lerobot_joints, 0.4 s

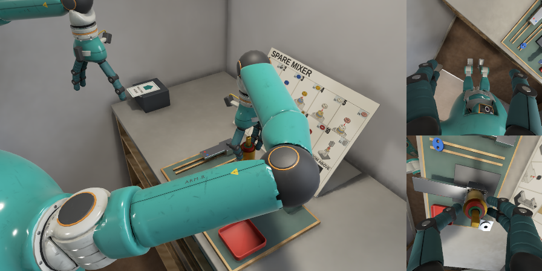R joints 123 91 -83 98 107 -95 53, 507 -354 161, 0 0 -100, 95 -32 0, 45, tips 0 -32 146, 12 30 147, -12 30 147. L joints 150 55 -84 96 -55 97 -15, 436 49 281, 0 0 -100, 0 -100 0, 126, tips 0 75 145, 12 -74 147, -12 -74 147. Torso joints 369. Base. Camera -107 -548 714, 69 37 -62, 45 -89 -3
{"right_j1.pos": 123.3, "right_j2.pos": 90.7, "right_j3.pos": -82.8, "right_j4.pos": 98.2, "right_j5.pos": 106.6, "right_j6.pos": -94.5, "right_j7.pos": 53.5, "right_grip.pos": 36, "right_thumb_x.pos": 0.0, "right_thumb_y.pos": -31.9, "right_thumb_z.pos": 145.6, "right_index_x.pos": 11.5, "right_index_y.pos": 30.1, "right_index_z.pos": 146.7, "right_middle_x.pos": -11.5, "right_middle_y.pos": 30.3, "right_middle_z.pos": 146.7, "left_j1.pos": 150.0, "left_j2.pos": 54.7, "left_j3.pos": -84.4, "left_j4.pos": 96.2, "left_j5.pos": -55.0, "left_j6.pos": 96.5, "left_j7.pos": -15.0, "left_grip.pos": 100, "left_thumb_x.pos": 0.0, "left_thumb_y.pos": 75.1, "left_thumb_z.pos": 145.4, "left_index_x.pos": 11.5, "left_index_y.pos": -74.0, "left_index_z.pos": 146.6, "left_middle_x.pos": -11.5, "left_middle_y.pos": -74.0, "left_middle_z.pos": 146.6, "t1.pos": 369.0, "forward.pos": 0.0, "left.pos": 0.0, "turn_left.pos": 0.0}

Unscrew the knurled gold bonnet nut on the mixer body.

{"right_j1.pos": 125.4, "right_j2.pos": 90.9, "right_j3.pos": -85.7, "right_j4.pos": 98.2, "right_j5.pos": 107.3, "right_j6.pos": -93.3, "right_j7.pos": 106.3, "right_grip.pos": 36, "right_thumb_x.pos": 0.0, "right_thumb_y.pos": -32.0, "right_thumb_z.pos": 145.6, "right_index_x.pos": 11.5, "right_index_y.pos": 29.8, "right_index_z.pos": 146.7, "right_middle_x.pos": -11.5, "right_middle_y.pos": 30.1, "right_middle_z.pos": 146.7, "left_j1.pos": 150.0, "left_j2.pos": 54.6, "left_j3.pos": -84.4, "left_j4.pos": 96.2, "left_j5.pos": -55.0, "left_j6.pos": 96.5, "left_j7.pos": -15.0, "left_grip.pos": 100, "left_thumb_x.pos": 0.0, "left_thumb_y.pos": 75.1, "left_thumb_z.pos": 145.4, "left_index_x.pos": 11.5, "left_index_y.pos": -74.0, "left_index_z.pos": 146.6, "left_middle_x.pos": -11.5, "left_middle_y.pos": -74.0, "left_middle_z.pos": 146.6, "t1.pos": 369.0, "forward.pos": -0.1, "left.pos": 0.0, "turn_left.pos": 0.0}
